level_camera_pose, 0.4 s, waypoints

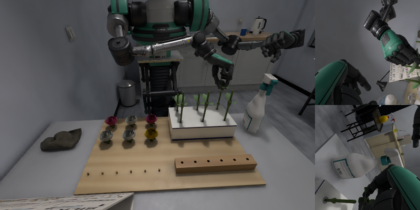R 276 283 581, 1 87 -49, 100 -4 -4, 1, tips 15 36 125, 16 60 126, 6 44 66, -10 42 59, -21 41 53. L 433 163 578, -45 45 -77, 83 53 -17, 10, tips 15 -29 124, 15 -65 125, 6 -43 74, -10 -40 66, -22 -39 59. Base. Camera 1272, -1 54 84, 100 3 0
R569571395501587451600496496001t500500500i500500500m500500500r500500500l500500500 L608541394455545423583553483010t500500500i500500500m500500500r500500500l500500500 B500500500

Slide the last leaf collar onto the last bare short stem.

R568573395501587451600496496000t500505499i501495499r500500501 Ll501500499
